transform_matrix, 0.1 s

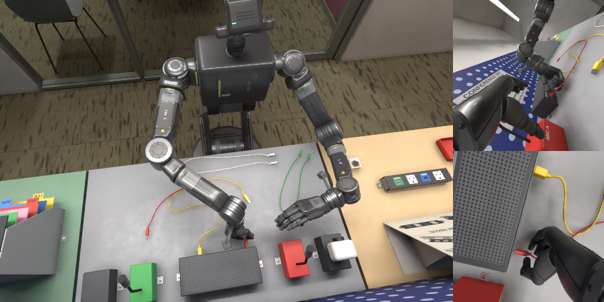R 634 -31 852, 36 66 -66, -15 -66 -74, 8, tips 18 30 107, 18 64 108, 6 44 74, -10 40 66, -22 39 59. L 615 117 965, 43 -53 -73, 8 83 -55, 96, tips 15 12 123, 21 -106 124, 4 -106 125, -13 -107 122, -28 -104 102. Base. Camera 744 -143 1851, -44 8 -90, 14 99 2
right matrix: 0.920 -0.152 0.362 0.634 -0.368 -0.659 0.656 -0.031 0.139 -0.737 -0.662 0.852; gripper: 0.008; thumb: 0.018 0.030 0.107; index: 0.018 0.064 0.108; middle: 0.006 0.044 0.074; ring: -0.010 0.040 0.066; little: -0.022 0.039 0.059
left matrix: -0.898 0.077 0.433 0.615 -0.182 0.831 -0.525 0.117 -0.401 -0.550 -0.733 0.965; gripper: 0.096; thumb: 0.015 0.012 0.123; index: 0.021 -0.106 0.124; middle: 0.004 -0.106 0.125; ring: -0.013 -0.107 0.122; little: -0.028 -0.104 0.102
base: 0.000 0.000 0.000

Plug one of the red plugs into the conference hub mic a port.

right matrix: 0.920 -0.152 0.361 0.630 -0.367 -0.659 0.657 -0.031 0.138 -0.737 -0.662 0.852; ring: -0.010 0.040 0.065; little: -0.021 0.039 0.059
left matrix: -0.898 0.077 0.433 0.615 -0.182 0.831 -0.525 0.117 -0.400 -0.550 -0.733 0.965
